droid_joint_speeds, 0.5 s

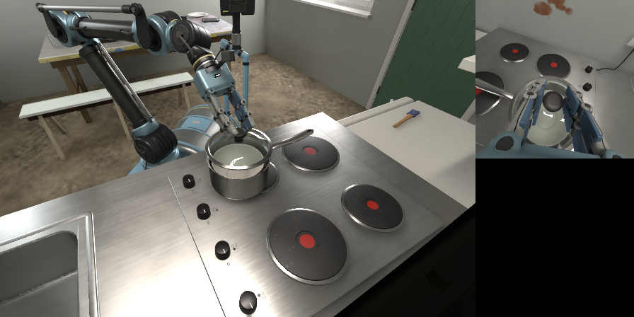R joints -77 -32 86 -26 44 -146, 439 431 197, 45 63 -63, 81 -59 -1, 40. Camera 905 582 532, -70 -23 -67, -30 95 -1

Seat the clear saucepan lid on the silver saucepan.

[0.02, -0.01, 0.11, 0.01, -0.01, -0.02, 1.00]
